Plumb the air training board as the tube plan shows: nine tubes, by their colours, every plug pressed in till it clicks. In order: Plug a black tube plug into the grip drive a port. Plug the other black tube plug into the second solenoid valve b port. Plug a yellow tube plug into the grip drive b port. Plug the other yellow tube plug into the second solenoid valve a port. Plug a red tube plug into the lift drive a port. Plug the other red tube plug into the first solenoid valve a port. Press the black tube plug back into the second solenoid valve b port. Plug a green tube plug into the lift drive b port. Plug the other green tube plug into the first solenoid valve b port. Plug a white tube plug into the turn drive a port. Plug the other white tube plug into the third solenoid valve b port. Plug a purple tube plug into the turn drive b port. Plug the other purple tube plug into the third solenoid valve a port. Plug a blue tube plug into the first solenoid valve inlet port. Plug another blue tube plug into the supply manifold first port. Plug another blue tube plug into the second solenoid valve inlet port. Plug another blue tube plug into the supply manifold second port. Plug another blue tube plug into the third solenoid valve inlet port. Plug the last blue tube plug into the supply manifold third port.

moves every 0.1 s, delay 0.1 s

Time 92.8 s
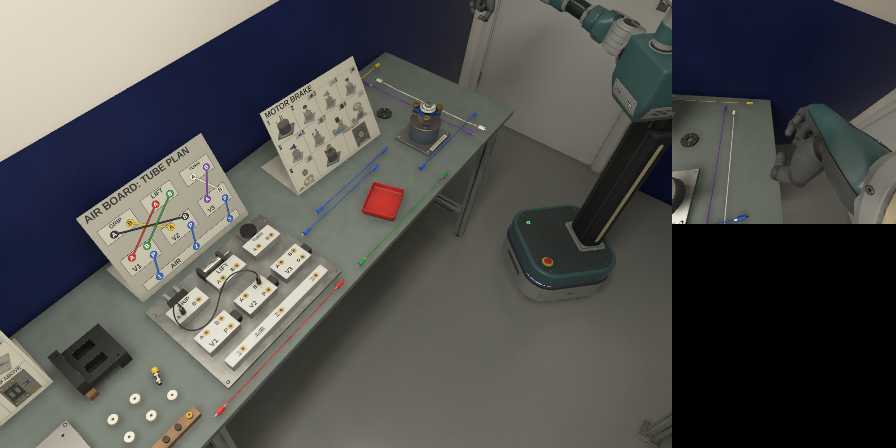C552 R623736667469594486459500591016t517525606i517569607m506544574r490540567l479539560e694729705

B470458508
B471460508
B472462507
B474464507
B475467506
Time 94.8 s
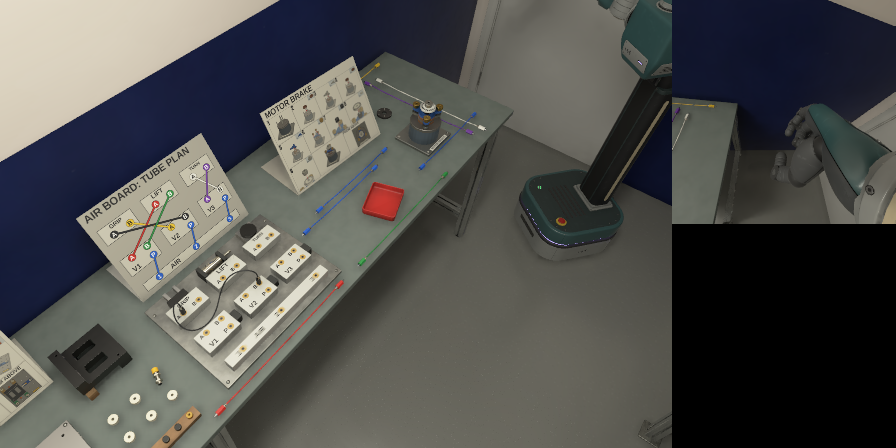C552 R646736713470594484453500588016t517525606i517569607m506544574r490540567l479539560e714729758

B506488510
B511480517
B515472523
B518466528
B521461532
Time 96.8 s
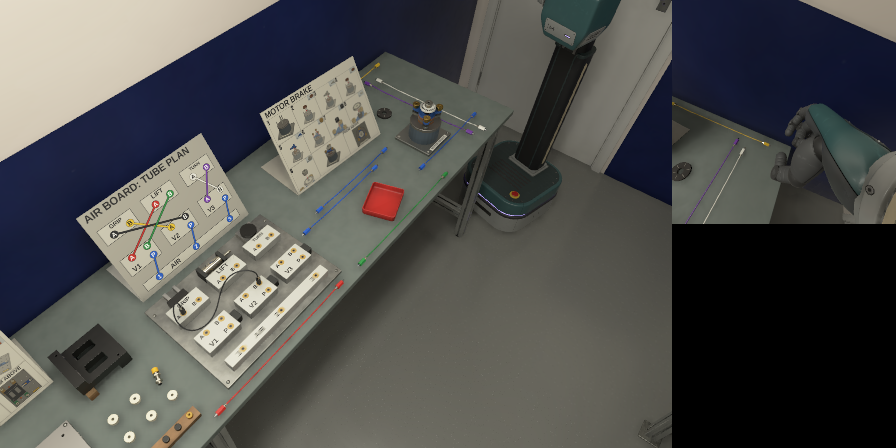C552 R573736700479594473422500562016t517525606i517569607m506544574r490540567l479539560e619729769

hold
hold
hold
hold
hold
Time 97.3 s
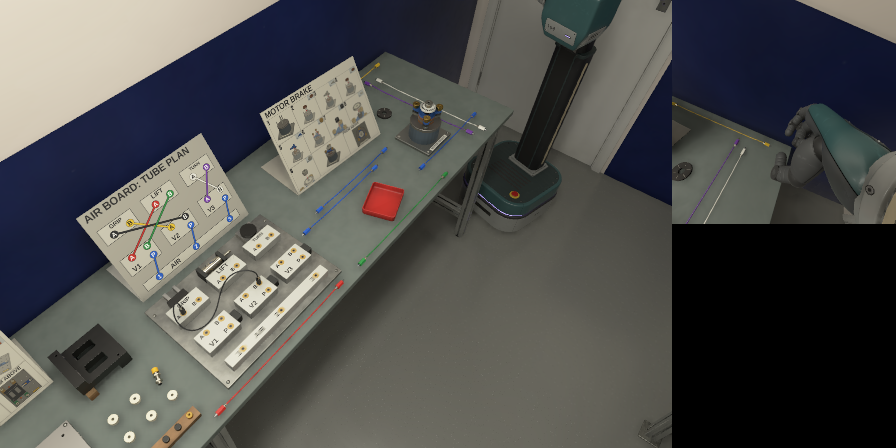C552 R573736700479594473422500562016t517525606i517569607m506544574r490540567l479539560e618729769

hold
R498511501t500498500i500502500
R494525503t499493500i499507500
R490538506t498489505i498512505
R489544507t498490505
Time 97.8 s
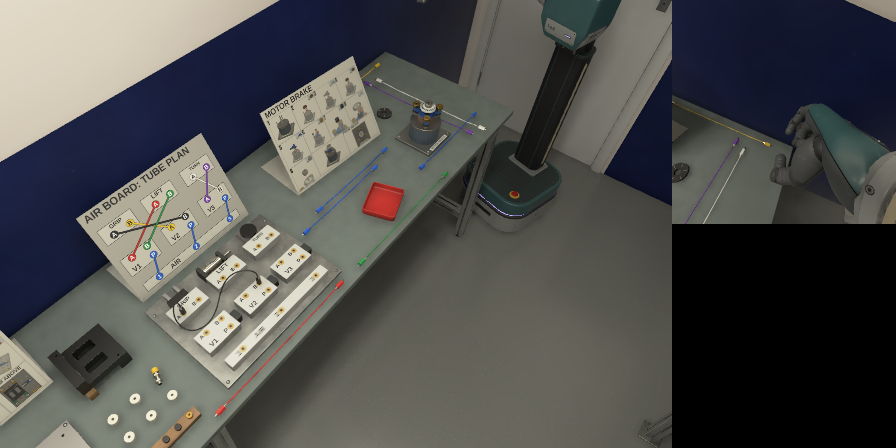C552 R571743701479594473422500562023t516520606i517574608m506544574r490540567l479539560e619731771

R488548507i499505503
R488548507
R487549507
R487549507
R487549507
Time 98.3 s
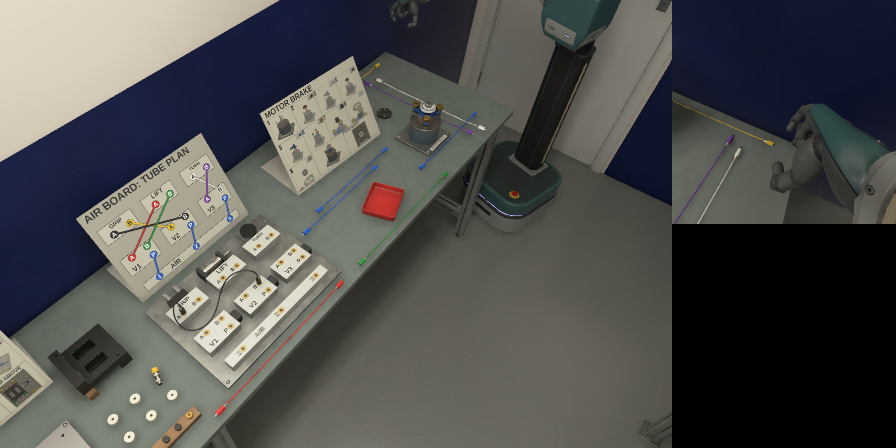C552 R563769705479594473422501562035t515512611i515581612m506544574r490540567l479539560e623737778

R488549507500500501500e505505507
R488549507
R487548507
R487548507
R488545506500499500500
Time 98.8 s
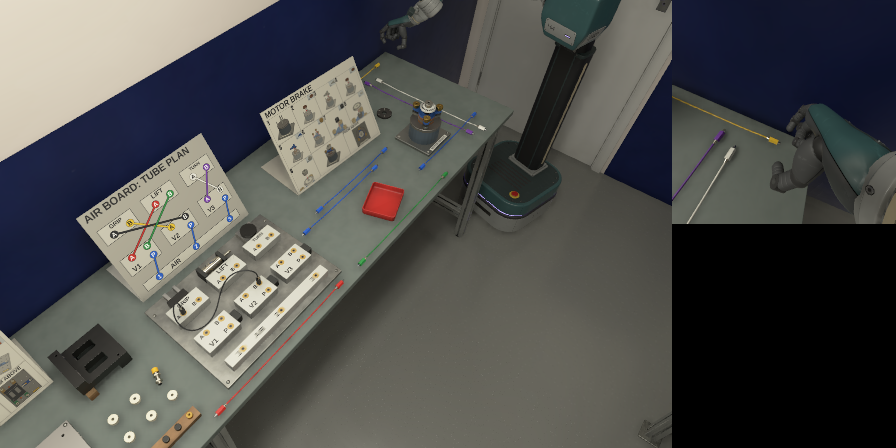C552 R556795708479594473422500562035t515512611i515581612m506544574r490540567l479539560e625741779

R491537505
R494527504
R497515502
hold
hold
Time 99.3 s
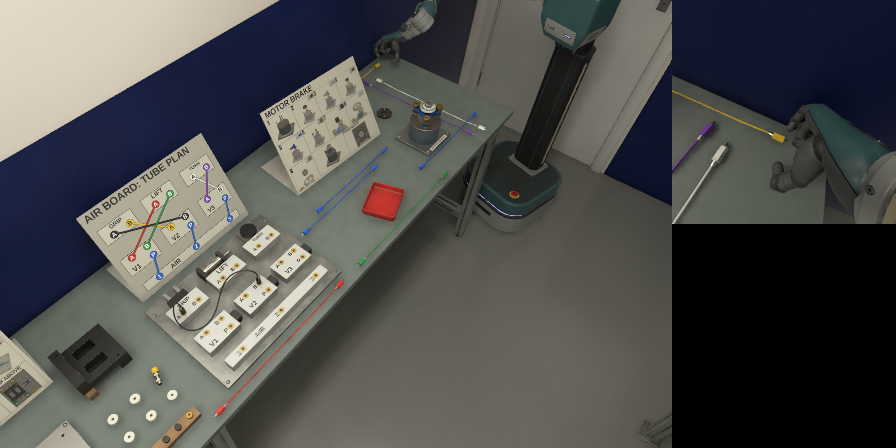C552 R552810710480594473421501561035t515512611i515581612m506544574r490540567l479539560e624746778

hold
hold
R499502500503500503500
R497505500505501506500
R496507499506501508500
R496507498506501509500
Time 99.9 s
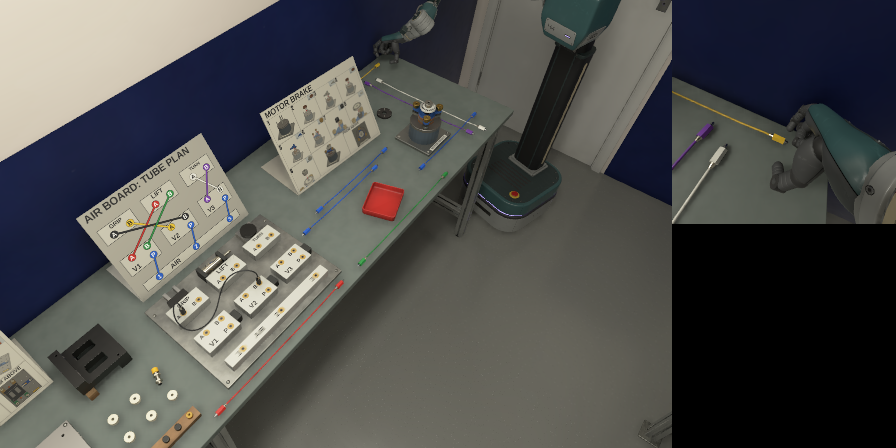C552 R551811711476594476421495562035t515512611i515581612m506544574r490540567l479539560e623747776

R497510498505500507500
R499513499504500505500
R500512500
R501509501
R501504501
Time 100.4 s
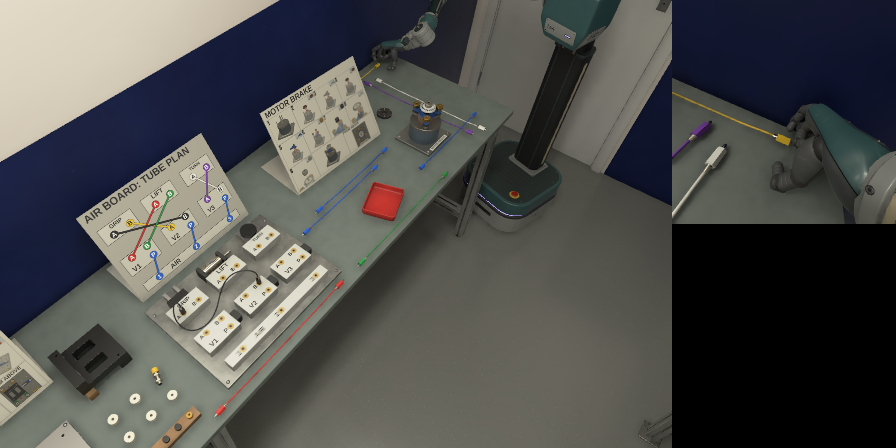C552 R548816710466593483423482561035t515512611i515581612m506544574r490540567l479539560e621750773

hold
hold
R502500498498500497500t501505495i501495495
R503501498495500494500
R503501498494500493500i501496497e501495503
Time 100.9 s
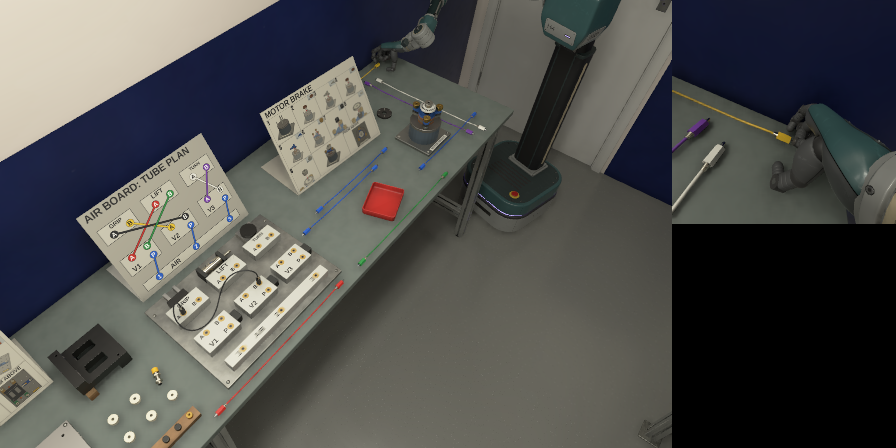C552 R549818710467593483423484561033t515514610i515579611m506544574r490540567l479539560e621751773

R503501499494500493500t501505499i501496500
R503501499496500495500t501505500i501495500
R502503500497500497500i501495500
R501504500498500498500i500495500
R501504501499500498500t500501500i499501500
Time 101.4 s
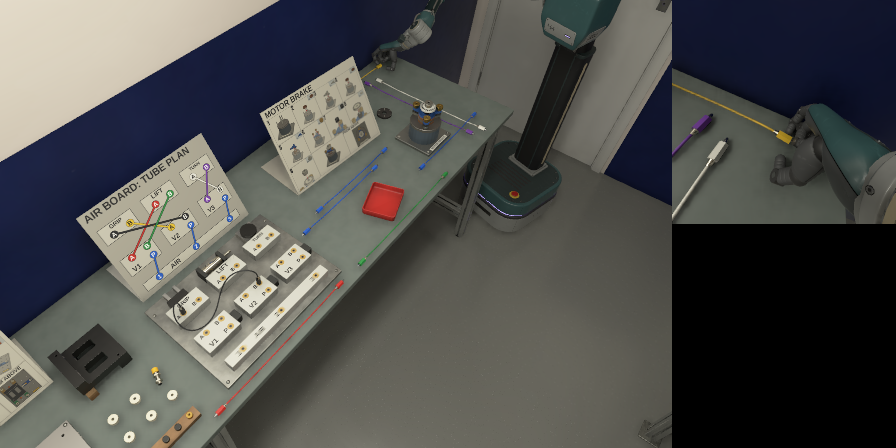C552 R550819709477594474422498562021t517522606i517572608m506544574r490540567l479539560e622749774

R502504500t500501500
R502504500t500503500
Rt500504500
Rt500504500
hold
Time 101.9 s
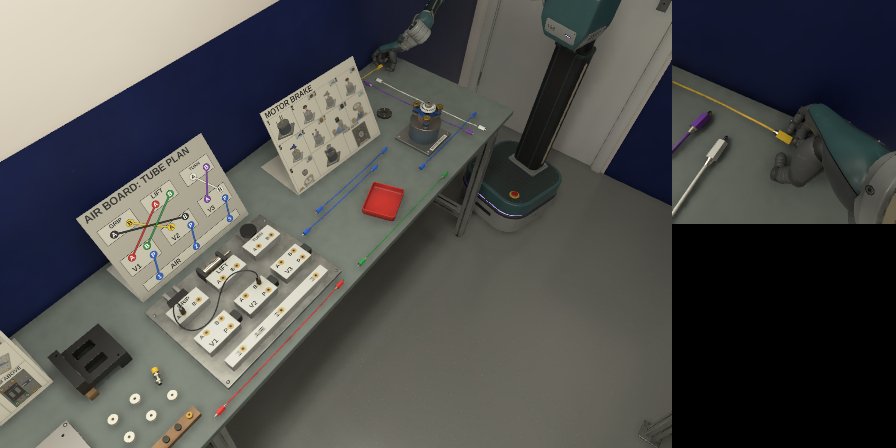C552 R550821709478594473422500562018t517525606i517572607m506544574r490540567l479539560e622749774

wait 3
Rt500501501
Rt499499500i500498500
Rt500505499i501492498m500500498r500500497l500501498
R501500500t500511496i502487495m500500497l501500497
R501497501500500500500t501514495i502486494m500500497r500500497l501501497
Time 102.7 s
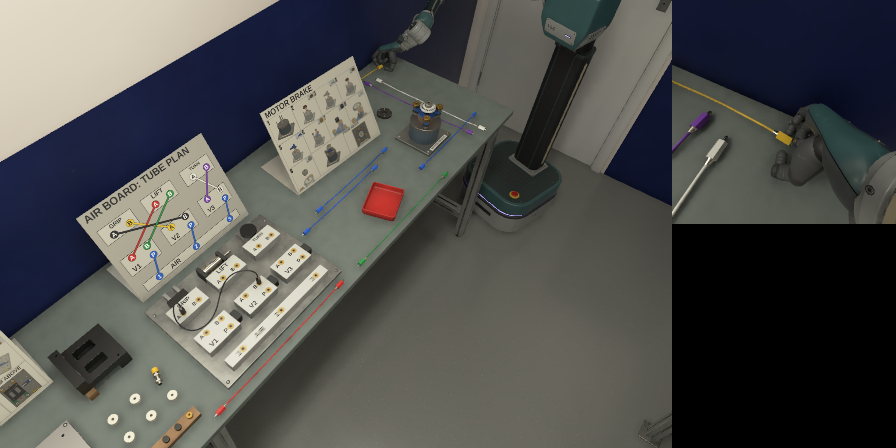C552 R550821709479594473422500562011t518529605i517567606m506544573r490540565l479539558e622750774

R501493500t501511497i502490497m500500497r500500497l501501497
R502489500t501506499i501495500m500500497r500500497
R502487499t501503499i500498501m500500497r500500497l500500498
R502485500t501501499i500499500m500500497r500500497l500500498
R501482500t500503499i500496500m500500497l500500498
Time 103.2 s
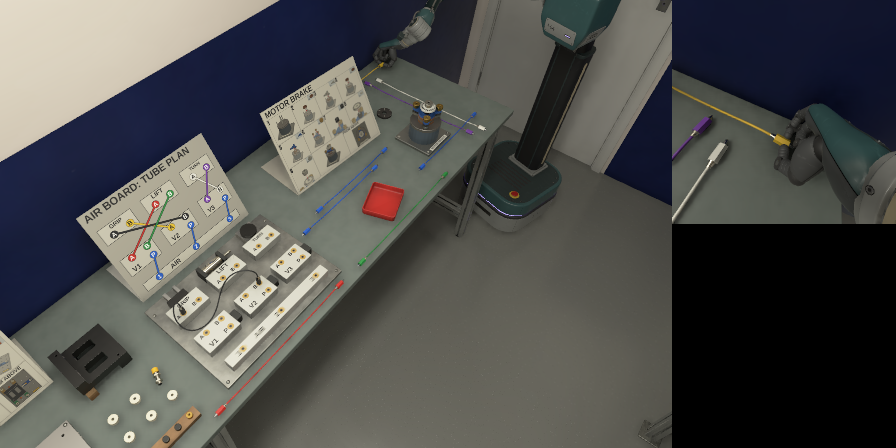C552 R550817710479594473422500562001t518536604i519561605m507544568r490540560l479540554e622748775

R501475500t500504499m500500497r500501497l500501498
R502467499t500505499i500495499m500500497l500501498
R506458495500501500500t501506498i501495498m500501498
R512456489r499501499l500501499e499488501
R523466477500503500500t501507497i501494498m500501499
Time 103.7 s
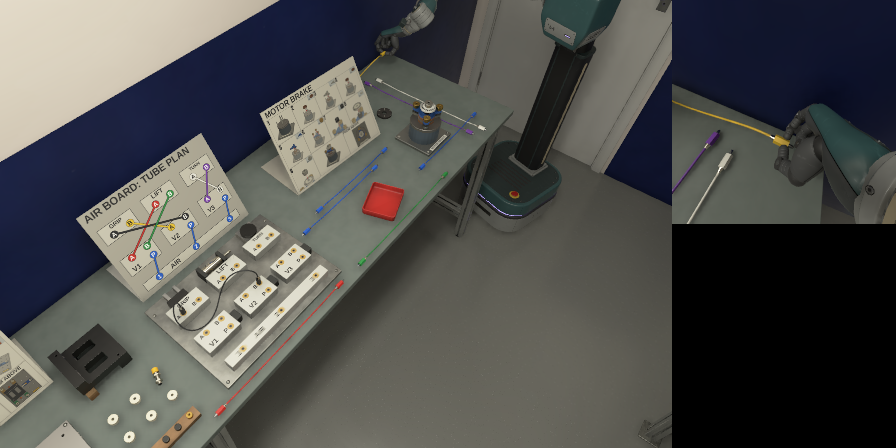C552 R551801708478594473422500563001t518536605i518560606m507544563r490541557l478541551e623745777

R533482467500504500500t501508496i501493497r500502499
R540494460500505500500t501510495i501491496
R541499459500505500500t502511494i502490495
R542501458500505499500t502513493i502489494
R542501458500505499500t502514492i502487493e483508463
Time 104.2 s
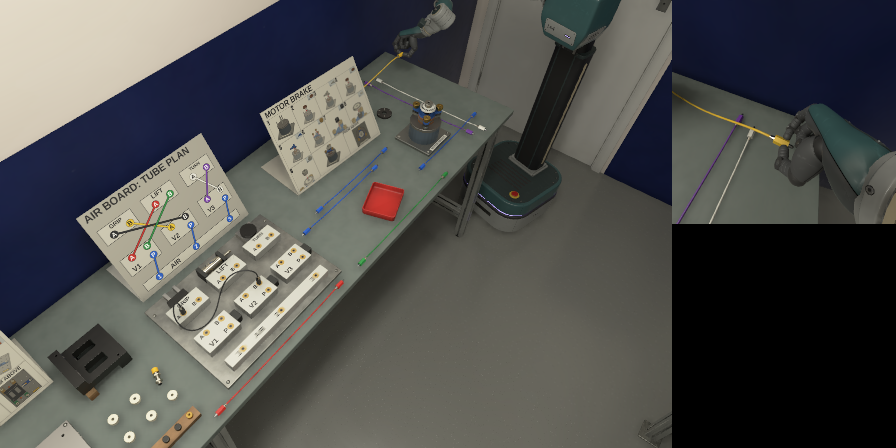C552 R568794691476594475427500568001t517536606i518559607m507545563r490543556l478542551e618745768

R542500459500505500500e484508459
R541500459500505500500t502515492e486510455
R541502460500505499500t502513493i503488494e488510454
R539504461500504499500t502515491i503487492e489499452
R533512468500504500500t502511494i501490495r499501499e492494457
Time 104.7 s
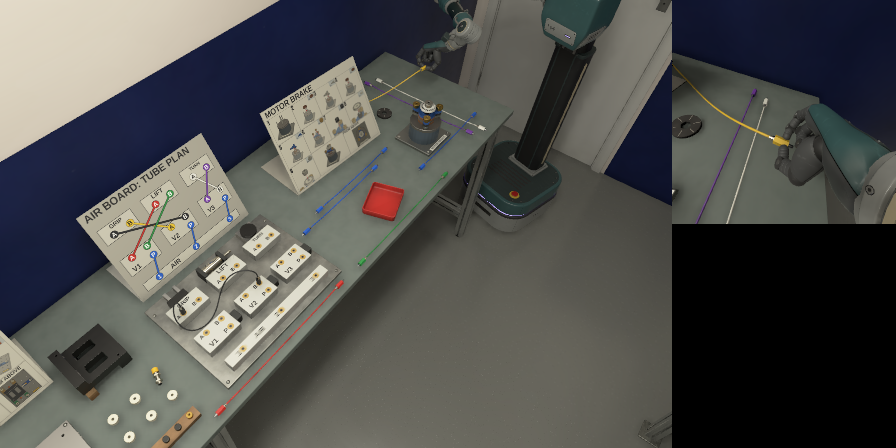C552 R589795670475594477434500575000t517537606i521559607m507545563r490543556l478542551e610750746

R525519476t502508495i498492495e496498467
R516526486500502500500t502506497i498494497e500508479
R509527493i500494497e502513489
R504526497e502512496
R502524499
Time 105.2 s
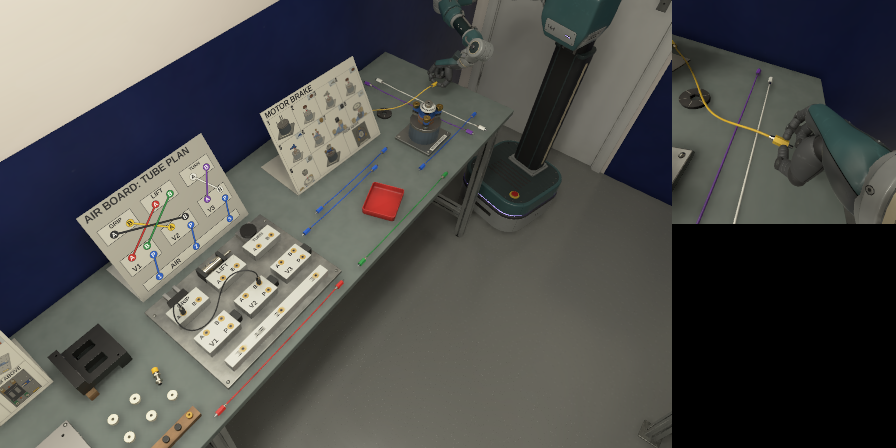C552 R598806661473594478437500577001t517536606i519559607m507545563r490543555l478542551e608752730

R502523500
R501522500
R501522500
R501520500
R502513500
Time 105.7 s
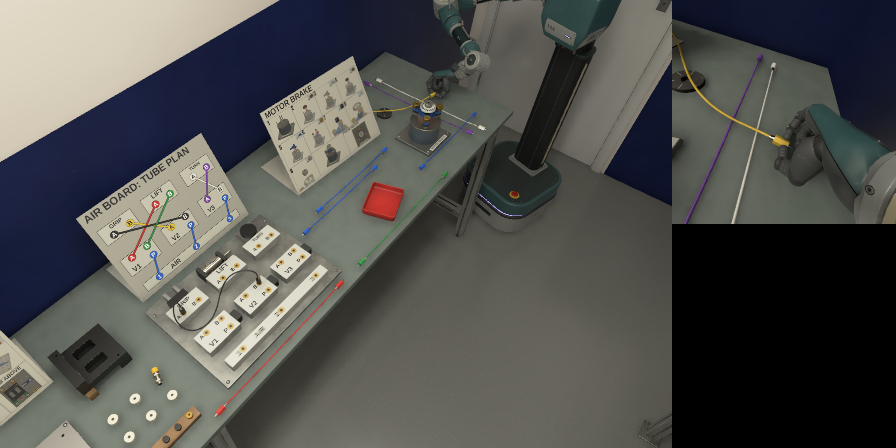C552 R598818661474594478437500577001t518536606i518559607m507545563r490543555l478542551e609758729

hold
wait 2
Rt500503499i500497499
Rt499500500i500499500
Rt500499500i500501500
Rt500498500i500502500
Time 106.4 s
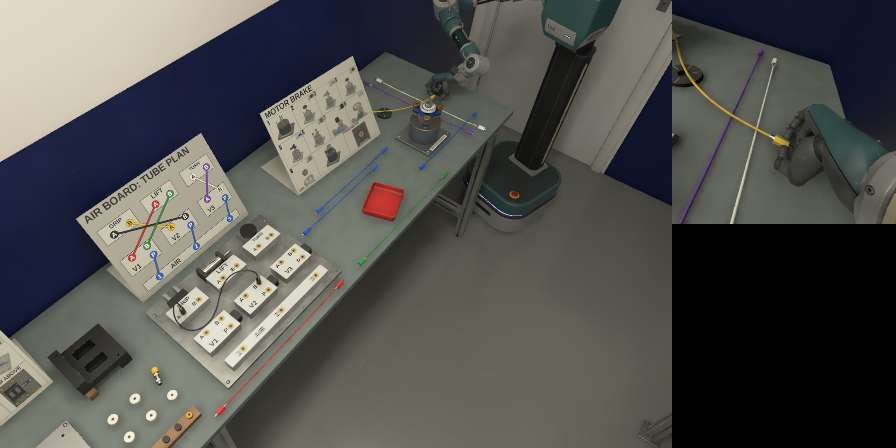C552 R598820661474594478436500577001t518536606i518559607m507545563r490543555l478542551e610759729

Rt501498500i500502500
Rt500497501i499503500
Rt500492501i499507500m500499504r500498504l500499503
Rt499492501m500499506r500499503
Rm500500506r500498506l501498506
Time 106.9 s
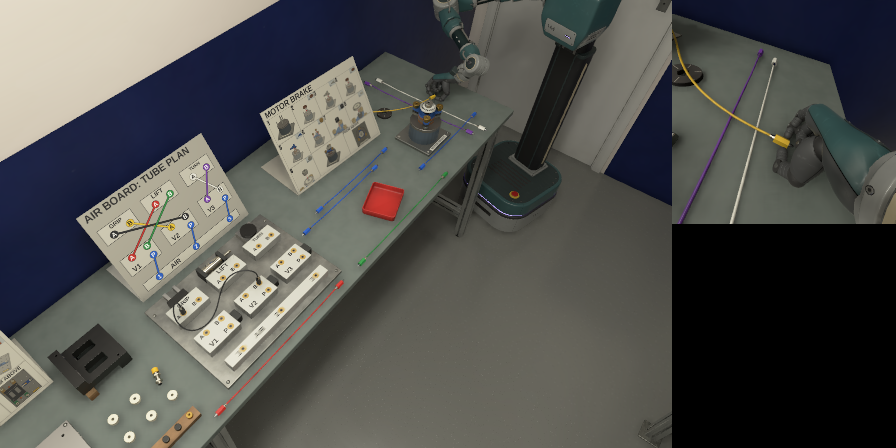C552 R598820661474594478436500577009t518531607i518564607m507545564r490543556l478542551e610759729

Rt500498500i500502501m500500506r500499504l500499503
R502492501t500499499m500500505r500500504l500500503
R505478503m500499504r500500502l500500502e497488503
R507462504500494500500r500500502e495478511
R506449505500485500500r500500502e495470522
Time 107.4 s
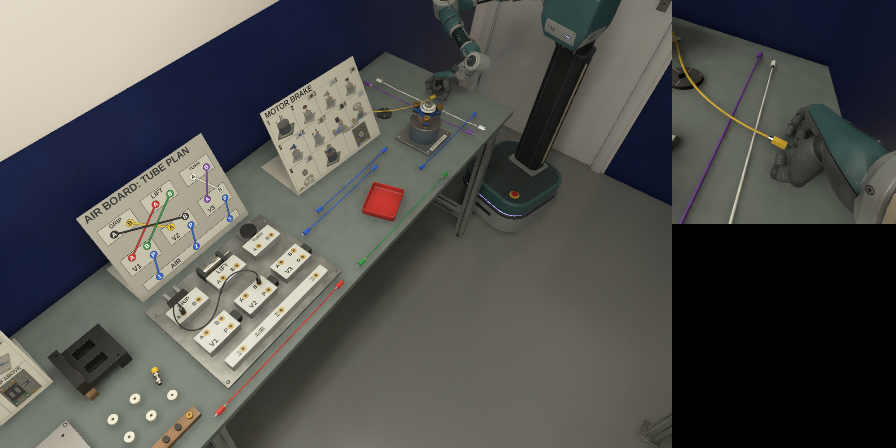C552 R599817662474594478436500577016t517525606i517569608m507544573r490541563l478540557e609757730

R505443505501477500500r500500502l501500501
R504441505501471500500
R504441503500468500500r500499501
R503441503500468500500l500499501
R503443503500468500500
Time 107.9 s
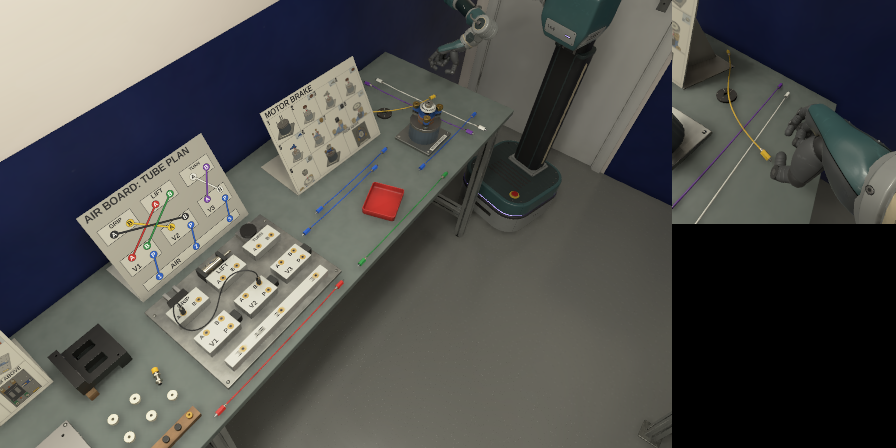C552 R602788664485594470411500545016t517525606i517569608m507543574r490541566l479540559e609742746

R502445503499467500500
R501449502499467500500e518481542
R500455502499467499500e518486536
R499463500499467499500e516492529
R497471500498467498500
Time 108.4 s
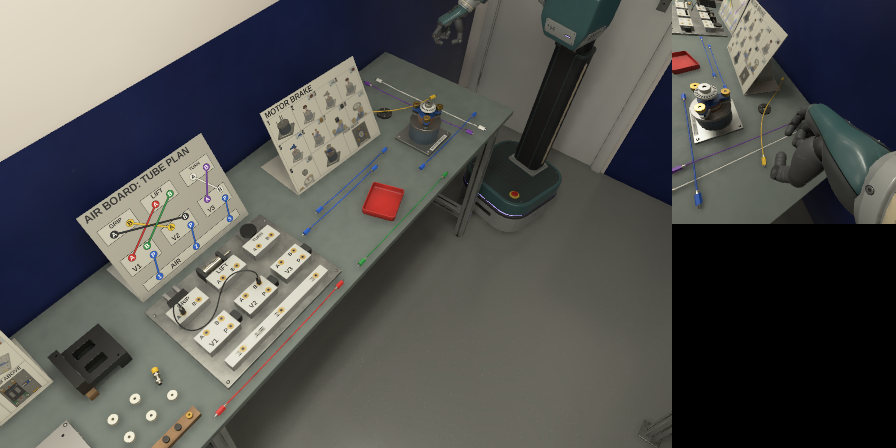C552 R603761665505594466401501488016t517525606i517569608m507543574r490540566l478539560e616731766

R495478499498467498500
R494483499498468497500
R493487498498468497500
R494488498498467497500
R494488497498467497500
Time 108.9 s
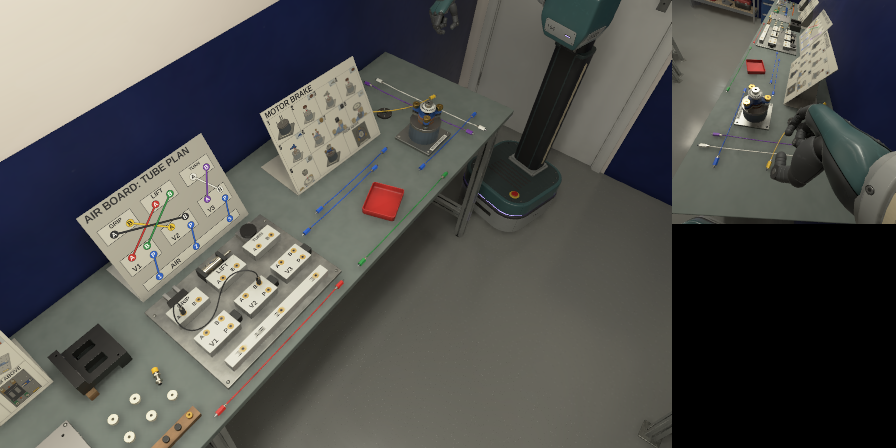C552 R601750665528592473424504435016t517525606i517569608m507543574r490540566l478539560e620731772

R495488497498467497500
R496488497498467497500
R496488497498468497500e486498470
R496489497498468498500e486496466
R496490497498467498500
